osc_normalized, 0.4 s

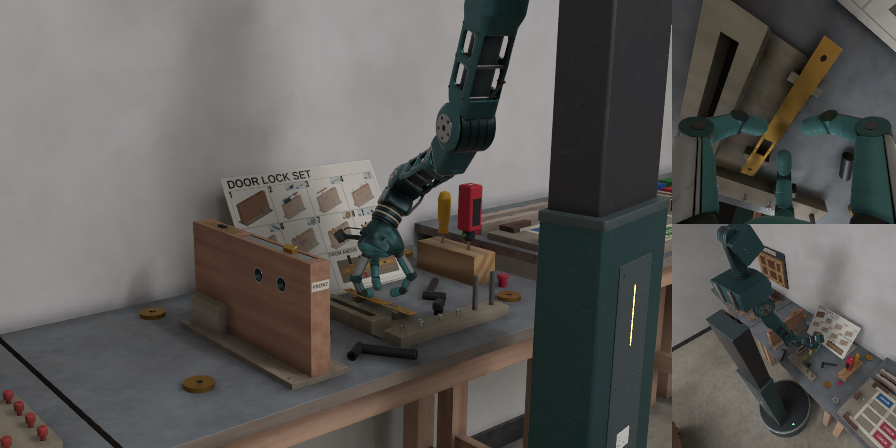R 393 -68 35, 0 0 -100, -16 -99 0, 42, tips 0 -29 137, 25 15 136, -25 15 137. Base. Camera -689 1244 592, 66 -72 -23, -74 -68 0

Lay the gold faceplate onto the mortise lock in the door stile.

[0.000, 0.001, -0.091, 0.000, 0.000, 0.000, 0.43, 0.000, 0.000, 0.000, 0.000, 0.000, 0.000, 0.000, 0.000, 0.000, 0.000, 0.000, 0.000]
